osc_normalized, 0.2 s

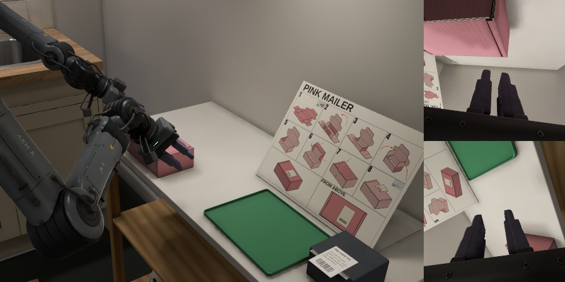R 551 -217 135, 69 -18 -70, -61 37 -70, 31. L 652 111 131, 71 -36 -60, 47 88 3, 15. Base. Camera -128 -1024 726, 62 64 -46, 73 -68 3

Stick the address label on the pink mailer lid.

[-0.029, -0.298, 0.021, 0.013, -0.099, -0.102, 0.45, 0.007, -0.042, 0.013, 0.043, 0.054, -0.075, 0.75, 0.000, 0.000, 0.000]
